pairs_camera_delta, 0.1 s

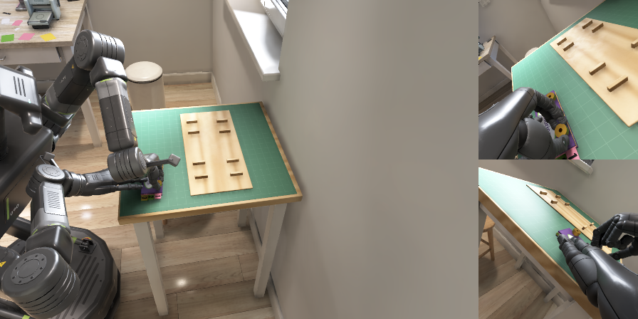R -378 99 1017, 8 54 84, 83 -50 24, 30, tips 55 104 75, 27 143 97, 4 154 102, -18 145 97, -40 123 85. L -238 67 984, 8 68 73, 12 72 -68, 13, tips 15 -33 123, 23 -60 125, 6 -61 125, -10 -43 56, -22 -41 51. Base. Camera 1563, 6 -71 -70

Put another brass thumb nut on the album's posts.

R: position x=-4 y=+8 z=+5 rotation rx=-1.4 ry=-2.2 rz=+2.2 grip=-15 thumb thumb_x=+0 thumb_y=+0 thumb_z=+0 index index_x=+0 index_y=+0 index_z=+0 middle middle_x=-2 middle_y=-12 middle_z=+12 ring ring_x=-1 ring_y=-11 ring_z=+10 little little_x=+0 little_y=+0 little_z=+0 | L: position x=+1 y=+0 z=+0 rotation rx=+0.0 ry=+0.2 rz=+0.2 grip=-13 thumb thumb_x=+2 thumb_y=-16 thumb_z=-5 index index_x=-2 index_y=+10 index_z=-3 middle middle_x=+0 middle_y=+8 middle_z=-3 ring ring_x=+0 ring_y=+0 ring_z=+0 little little_x=+0 little_y=+0 little_z=+0 | base forward=+0 left=+0 turn_left=+0.0
